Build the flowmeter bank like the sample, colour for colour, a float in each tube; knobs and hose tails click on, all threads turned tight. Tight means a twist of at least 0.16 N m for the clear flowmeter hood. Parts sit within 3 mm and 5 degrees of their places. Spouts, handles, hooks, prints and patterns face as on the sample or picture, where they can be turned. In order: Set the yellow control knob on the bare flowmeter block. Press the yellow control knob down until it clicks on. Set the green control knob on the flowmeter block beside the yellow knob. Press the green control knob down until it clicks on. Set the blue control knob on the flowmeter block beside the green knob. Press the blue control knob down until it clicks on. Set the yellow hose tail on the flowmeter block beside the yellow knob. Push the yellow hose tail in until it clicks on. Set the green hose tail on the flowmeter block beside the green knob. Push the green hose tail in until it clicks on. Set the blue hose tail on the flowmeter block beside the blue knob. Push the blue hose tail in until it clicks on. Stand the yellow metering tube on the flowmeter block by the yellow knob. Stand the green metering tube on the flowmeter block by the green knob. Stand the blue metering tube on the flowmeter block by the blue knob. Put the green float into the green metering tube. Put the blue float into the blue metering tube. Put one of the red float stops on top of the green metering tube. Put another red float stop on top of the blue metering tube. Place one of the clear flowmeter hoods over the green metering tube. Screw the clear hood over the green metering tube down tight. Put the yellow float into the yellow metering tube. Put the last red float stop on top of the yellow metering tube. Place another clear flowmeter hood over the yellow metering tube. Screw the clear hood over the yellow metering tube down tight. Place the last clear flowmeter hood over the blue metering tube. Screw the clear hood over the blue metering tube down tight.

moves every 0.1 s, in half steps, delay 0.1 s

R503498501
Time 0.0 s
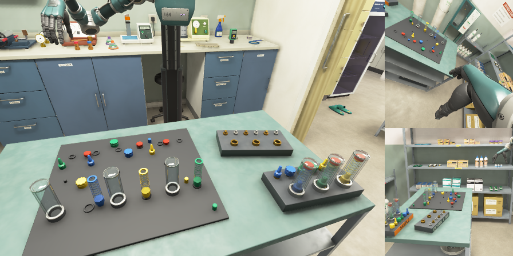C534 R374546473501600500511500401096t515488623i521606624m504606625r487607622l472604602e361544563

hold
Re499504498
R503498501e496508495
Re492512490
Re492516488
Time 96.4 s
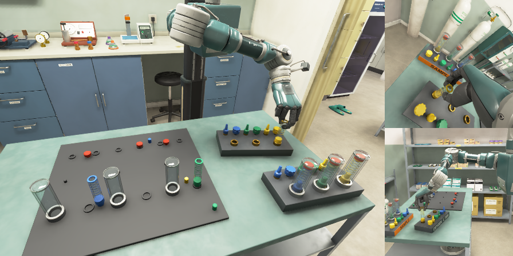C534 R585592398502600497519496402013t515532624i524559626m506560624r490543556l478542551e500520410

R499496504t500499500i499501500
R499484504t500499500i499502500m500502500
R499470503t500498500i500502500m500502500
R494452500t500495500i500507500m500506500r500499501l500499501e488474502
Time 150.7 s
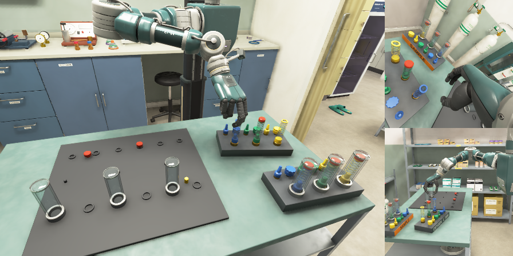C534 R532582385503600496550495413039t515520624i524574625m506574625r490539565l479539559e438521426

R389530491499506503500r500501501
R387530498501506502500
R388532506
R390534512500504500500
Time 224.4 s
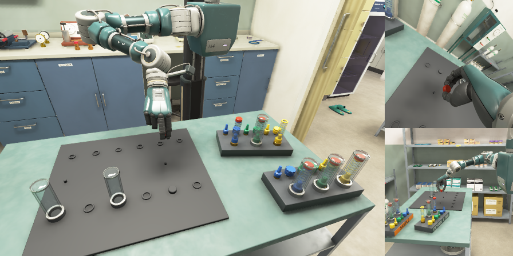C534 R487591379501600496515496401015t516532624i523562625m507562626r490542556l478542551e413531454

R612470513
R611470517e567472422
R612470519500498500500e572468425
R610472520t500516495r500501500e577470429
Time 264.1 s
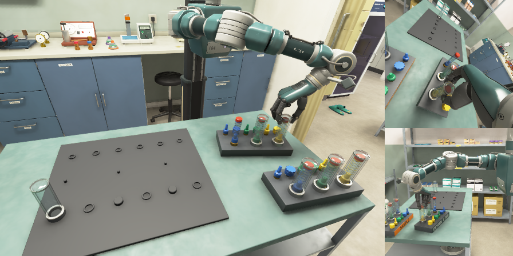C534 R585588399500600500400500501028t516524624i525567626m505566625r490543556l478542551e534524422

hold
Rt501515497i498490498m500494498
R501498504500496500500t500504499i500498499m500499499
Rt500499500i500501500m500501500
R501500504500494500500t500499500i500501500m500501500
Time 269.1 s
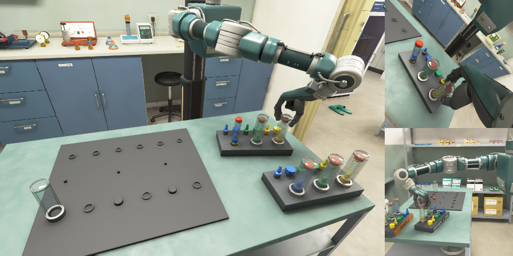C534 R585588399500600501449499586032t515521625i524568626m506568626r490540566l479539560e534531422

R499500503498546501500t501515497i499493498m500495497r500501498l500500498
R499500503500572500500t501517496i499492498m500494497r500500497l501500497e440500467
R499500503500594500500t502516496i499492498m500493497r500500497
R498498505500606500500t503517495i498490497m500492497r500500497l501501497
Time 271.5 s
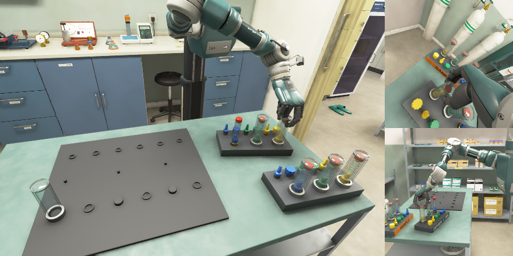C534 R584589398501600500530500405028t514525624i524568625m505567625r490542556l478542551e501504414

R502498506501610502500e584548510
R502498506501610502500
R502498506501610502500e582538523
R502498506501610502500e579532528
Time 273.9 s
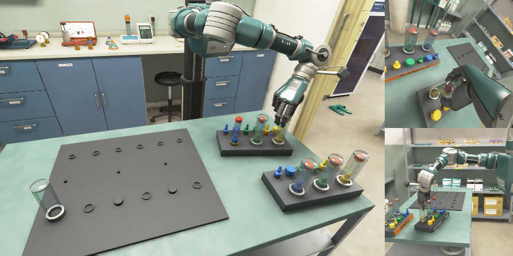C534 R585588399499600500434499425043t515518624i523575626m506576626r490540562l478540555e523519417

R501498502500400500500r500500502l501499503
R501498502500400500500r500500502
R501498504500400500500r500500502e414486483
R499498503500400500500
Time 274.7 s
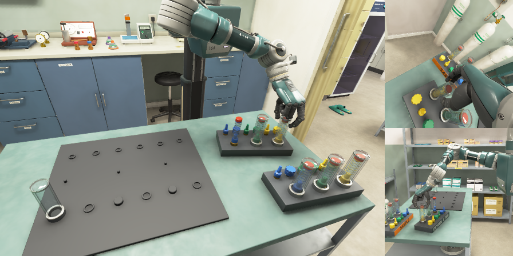C534 R585588399500600500562500421043t515518625i523575626m506576626r490540566l479539559e492513411

R503500501500490500500
R503500501
R501500502
Rt500505500i500494500m501494500
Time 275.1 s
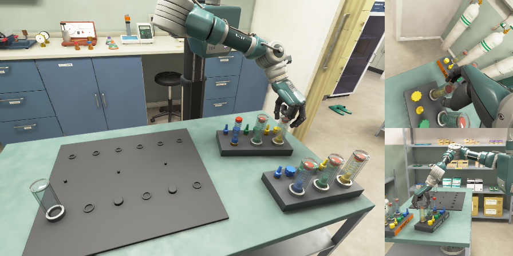C534 R585588398500600499569500427043t515518625i523575626m506576626r490540566l479539559e489513411

R499500503500504500500
R501500502500506500500t500505500i500493500m500494500
R501500504500506500500t500504500i500493500m500494500
R501498504500504500500t500501500i500498499m500499499
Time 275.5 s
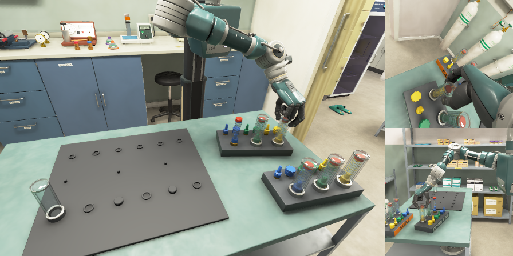C534 R585588398500600500567500425032t515523625i524569626m506570626r490540566l479539559e489513411

R499500504500504500500t501508498i500496498m500496498
R499500504500514500500t501516496i499492498m499492497r500500497l500501498
R501498504500536500500t502522494i499488497m499489496l501500497
R501498504500552500500t502520494i498488497m499488496r500500497l501500497e541496503
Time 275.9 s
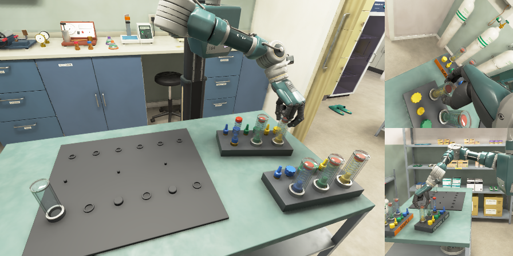C534 R585588398500600500560500420029t514525624i524568626m506570626r490540564l479539558e490513411

R501498502500558500500i498488497m500487496r500500497l501500497
R499498503500558500500t507520495
R499498503501558502500t509520495r500500497l500500498e553500507
R499500503501552502500t511520494l500500498
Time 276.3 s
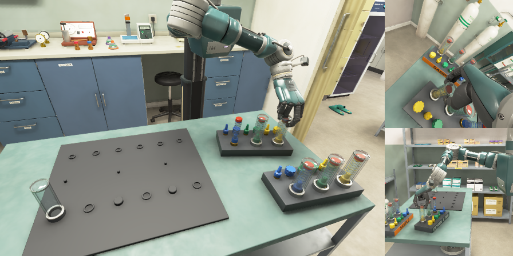C534 R585588398501600500524500403027t510526624i525566625m507570626r491540561l480539555e498513411

R499498504500500500500r499501497
R499498504
Rt512521494m499487495l500501499
hold
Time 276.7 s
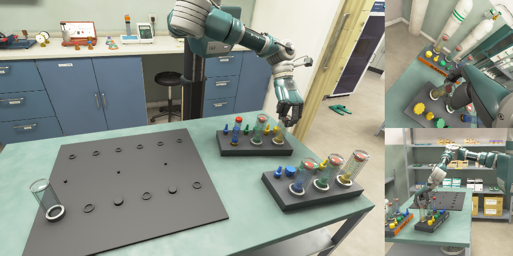C534 R585588398501600500520500402028t513525624i525567626m507569626r490541558l479539553e500513412

Ri497488496r500501499l500501499
Rt509520495i497489497m499488496
Rt505510498i498495498m500494498
R501496504t500500499i501500500m501500500r500499500l500500501
Rt500499500i500501500m500501500
R501494504t501499500i500501500m500501500
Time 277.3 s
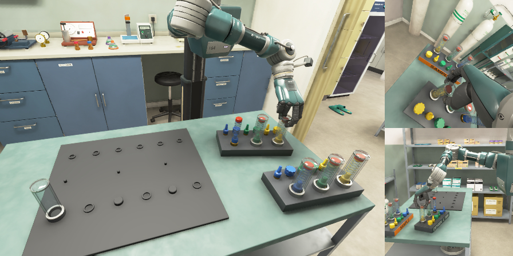C534 R585588398501600500520500402030t512525624i525567625m507570626r490541557l478541552e501513411

R501486504t501498500i499502500m500501500
R501474502t500497500i500503500m500502500
R498460501t501492500i499510499m500508499r500500503l501499502
R494450500t501491500i499511499m499510499r500499504l501498503
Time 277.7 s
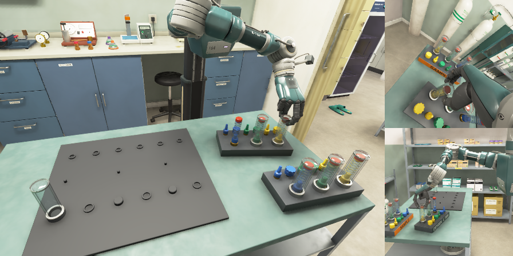C534 R585586398501600500519500402035t513522624i525570626m507573626r490540557l478540552e500512412

R474450492500502500500t502493501i499508500m499506500r500500507l501499505e470472504
R447460480500506500500r500500505l500500504e446476502
R421472468500508500500e424486500
R406480458500508500500r500500502l500500502e408496502
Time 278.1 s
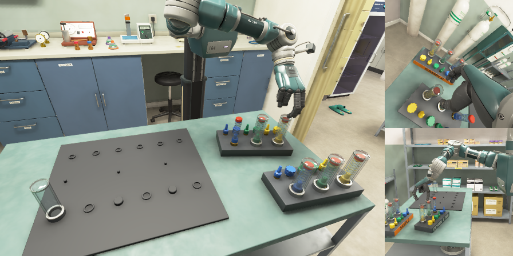C534 R579576396501600500518500402053t514513625i524581625m506581626r490540564l479539558e493507412

R399486456500508500500e403502506
R399492456499508503500e402506510
R399494456499508503500e406510515
R399496458501510502500e405516520
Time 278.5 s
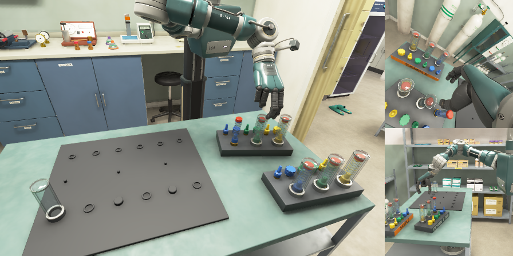C534 R559573387501600500512500401054t515513625i524581625m506581626r490540566l479539559e473507414

R397496457500510500500e407516525
R397498457500510500500e413516530
R397498457498510501500e416522533
R399500456499510503500e423522535
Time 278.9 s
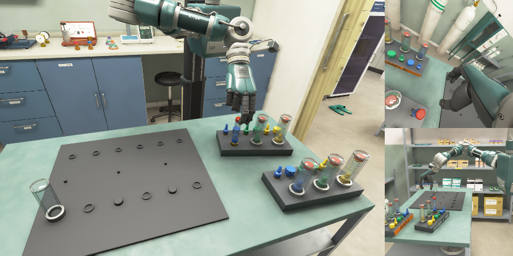C534 R537573377501600500505500400054t515513625i524581625m506581626r490540566l479539559e454510419

R399500456501508502500e428524537
R399500456500508500500e434528537
R397502457500510500500e436524541
R397502457498510501500
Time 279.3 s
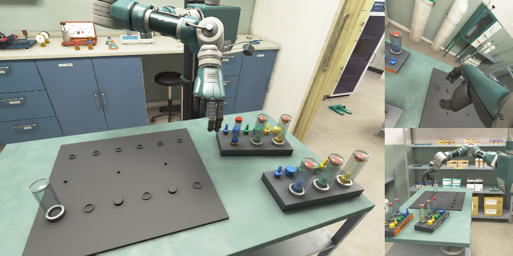C534 R515573368500600500499500400054t515513625i524581625m506581626r490540566l479539559e439515427

R399500456498510501500
R397500457499510503500
R397502457501510502500
R397502457500508500500
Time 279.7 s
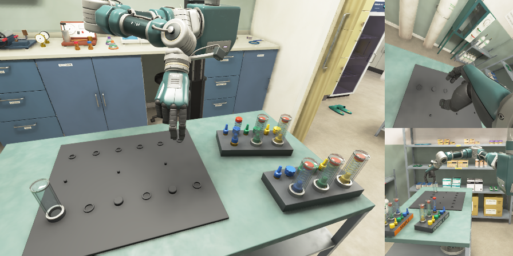C534 R493574358500600500492500400054t515513625i524581625m506581626r490540566l479539559e429520434

R399504456498508501500
R397504457498510501500e483508518
R399504456498510501500
R399502456500510500500
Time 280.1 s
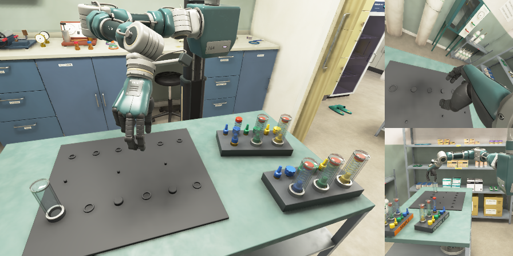C534 R472575349500600500485500401054t515513625i524581625m506581626r490540566l479539559e423523440

R397506459500510500500
R397506457498510501500
R397508457499508503500
R399508458499508503500
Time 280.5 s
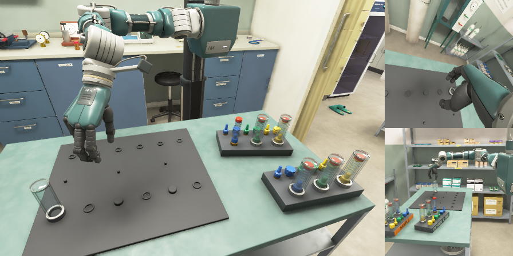C534 R450576339501600500478501402054t515513625i524581625m506581626r490540566l479539559e422525441

R402514459498510501500
R404518461498510501500e529492467
R419522466498508501500
R440524474498506501500
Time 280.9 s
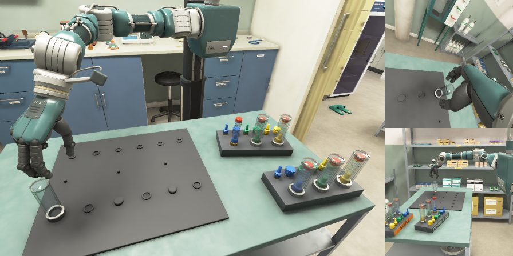C534 R429580330500600501472501404054t515513625i524581625m506581626r490540566l479539559e426524437

R465528489
R487522498
R499512504
hold
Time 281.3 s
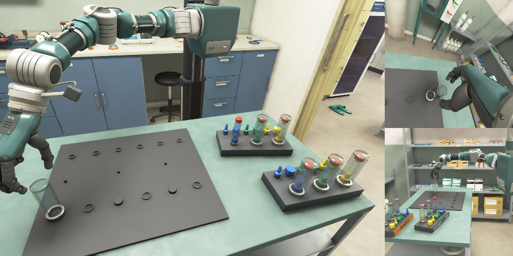C534 R420585326500600500470500405054t515513625i524581625m506581626r490540566l479539559e430525433

hold
hold
hold
hold
R504496505
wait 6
R502514506t500505500i500495500m500494500
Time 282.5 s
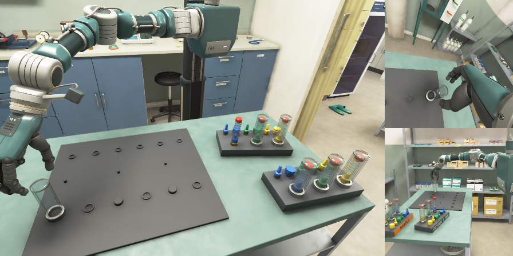C534 R420586326500600500470500405054t515513625i524581625m506581626r490540566l479539559e430525433

R502530506
R502540506t500505500i500495500m500494500
R501536504t500505500i500495500m500494500
R502524506t500505500i500494500m500494500
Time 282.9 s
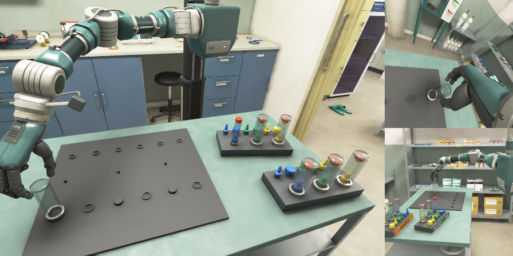C534 R420591326500600500470500405044t515517625i524576626m506575626r490540566l479539559e431527432

R502510506t500505500i500494500m500494500
Rt500505500i500494500m500494500
R504498505t500506500i500494500m500494500
R504498505t500503499i500499500m500498499
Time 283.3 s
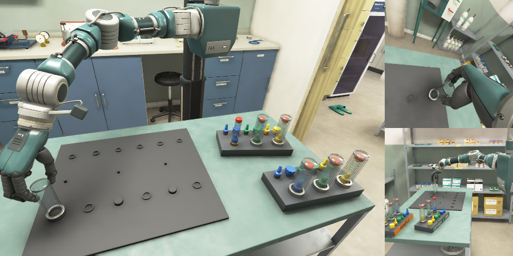C534 R420595326500600500470500405032t515522625i524569626m506568626r490540566l479539559e431528431

Rt501511497i499496499m500496498r500500499l500500499
Rt502520494i499493497m500492496r500500497l501500497
Rt502524493i498489497m500489496
Rt501522494r500500497l501501497
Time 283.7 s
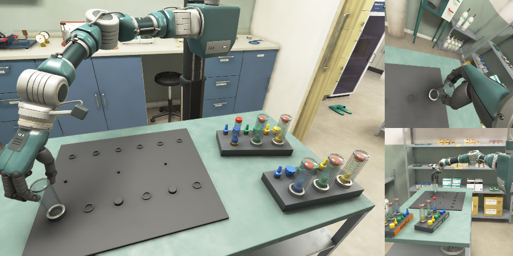C534 R420595326500600500470500405029t515524624i524568625m506567626r490540565l479539558e431528431

Rm500489496r500500497
R502494506r500500497l500500498
R502484506r500500497l500500498
R504470507
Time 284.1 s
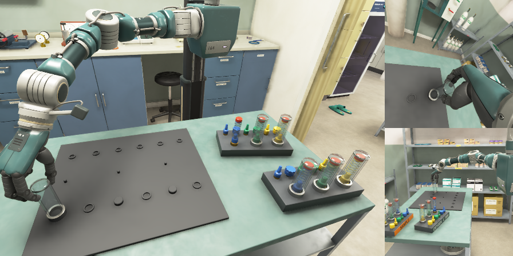C534 R420595326500600500470500405028t515525624i524568625m506567625r490540561l479540555e431528431

R515456512500496500500r500501497l500501498
R528450520500490500500
R555450536500480500500
R578452550500470500500r499501499l500501499
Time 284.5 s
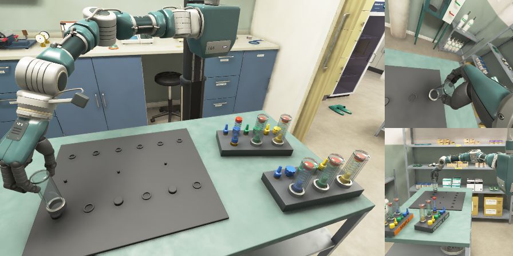C534 R422587327500600500473500404028t515525624i524568625m506567625r490541558l479540552e428526434

R593456555500464500500
R596460558500462500500
R598464558500462500500r500502499l500501499
R598464558502462499500
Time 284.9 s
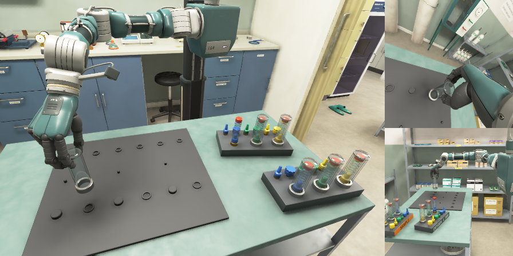C534 R440579337500600499496499400028t515525624i524568625m506567625r490541557l478541552e420527443

R598466558502462499500
R598466558502462499500
R598468558502462499500
R598468558500462500500
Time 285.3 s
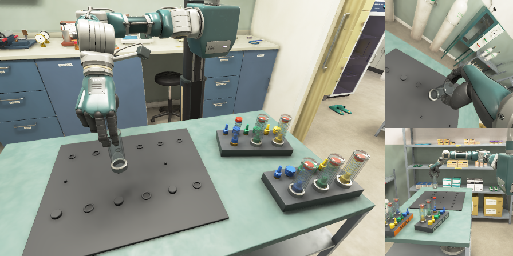C534 R460572348499600500523500403028t515525624i524568625m506567625r490543556l478542551e418528447

R598468558500462500500
R598468558502464499500e508486493
R598468558502464499500e511480490
R598468558499462498500
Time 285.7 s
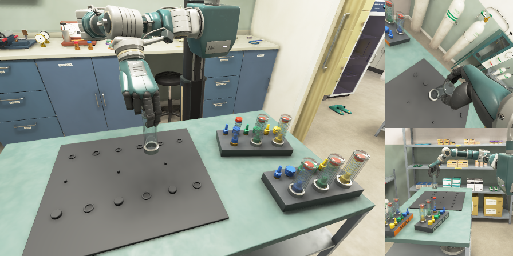C534 R480565360499600500548500412028t515525624i524568625m506567625r490543556l478542551e418527446

R596470558499462498500
R596472558502462499500
R598472558502462499500
R598472558500462500500e528470471
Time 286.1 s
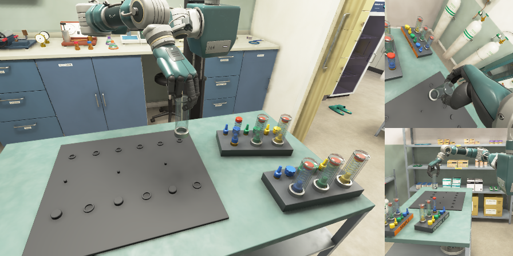C534 R500559371500600500570500428028t515525624i524568625m506567625r490543556l478542551e422523442

R598474560500462500500
R598476560500462500500
R598480560502462499500
R598484558499464498500
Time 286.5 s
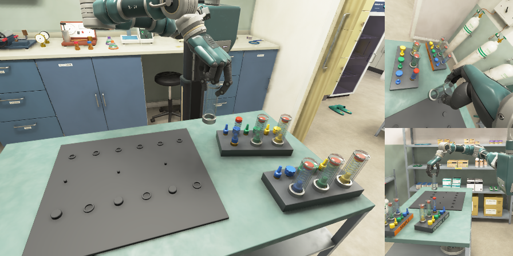C534 R520554383499600500587501450028t515525624i524568625m506567625r490543556l478542551e429517435

R593492557499464498500e550472466
R586502553500466500500
R564516539500476500500
R541528526502484499500
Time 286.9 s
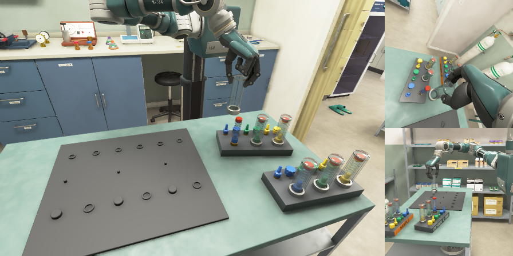C534 R540553393499600499597501474028t515525624i524568625m506567625r490543556l478542551e440511427

R517524513
R506514506499498498500
R501506504
hold
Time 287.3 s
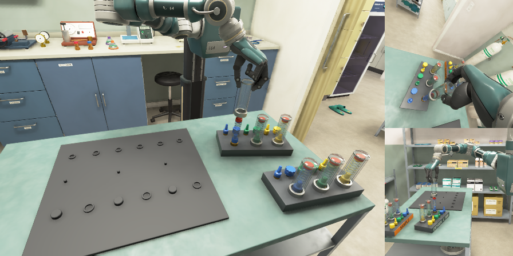C534 R545558396500600500598500481028t515525624i524568625m506567625r490543556l478542551e443511425

hold
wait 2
R499500503
R498500501
hold
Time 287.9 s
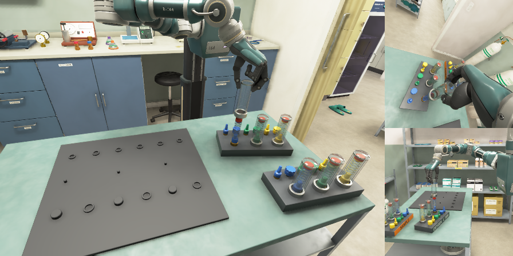C534 R545558396500600500598500481028t515525624i524568625m506567625r490543556l478542551e443512425

hold
hold
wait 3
R502502506
R500508506
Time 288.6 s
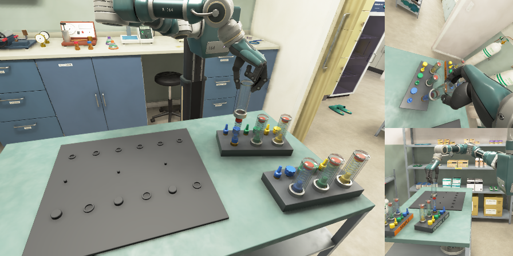C534 R545558396500600500598500481028t515525624i524568625m506567625r490543556l478542551e443512425

R500516506
R499526504
R501540502
R501556502e499512498
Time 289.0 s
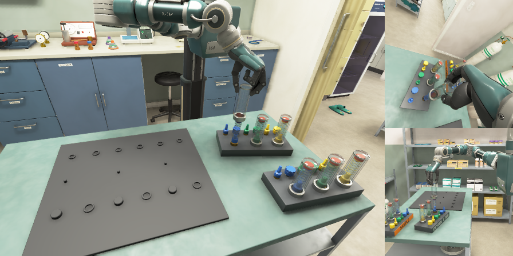C534 R544563397500600500598500481028t515525624i524568625m506567625r490543556l478542551e443513425

R501566502
R501570504
R499570504
R499564503
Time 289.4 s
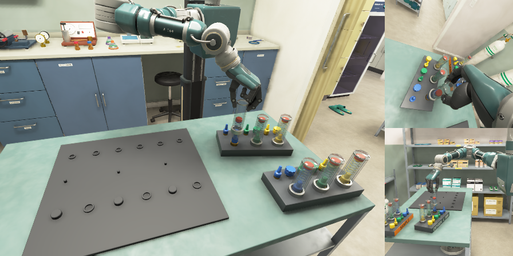C534 R545577396500600500598500481028t515525624i524568625m506567625r490543556l478542551e443516424

R501546502
R501530504
R501518504
R499512504
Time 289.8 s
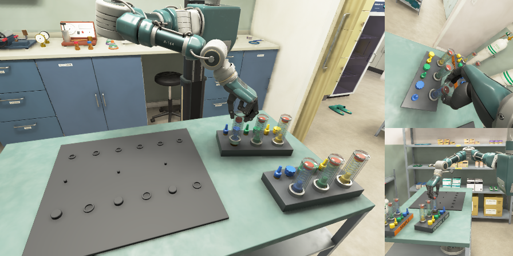C534 R544586396500600500598500481028t515525624i524568625m506567625r490543556l478542551e443520423

R499506503
hold
hold
R502500506500524500500
